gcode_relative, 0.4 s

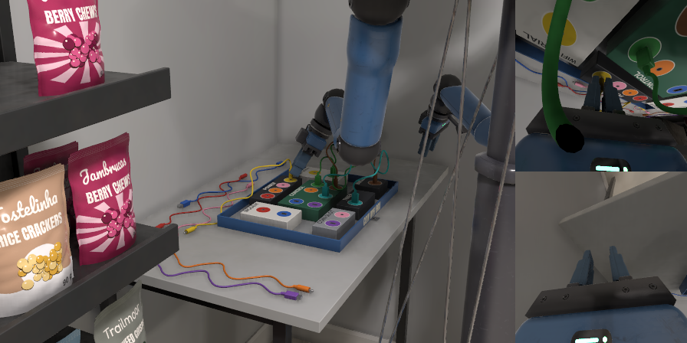R 549 -263 880, 39 -4 -92, -43 87 -22, 32. L 547 173 869, 18 47 -87, -94 34 -1, 11. Base. Camera -1048 900 1468, 88 -34 -33, -36 -93 -1

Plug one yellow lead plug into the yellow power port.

T2 G91 G1 X-0.3 Y-1.5 Z-10.4 A-0.3 B0.4 C0.1 S0.0
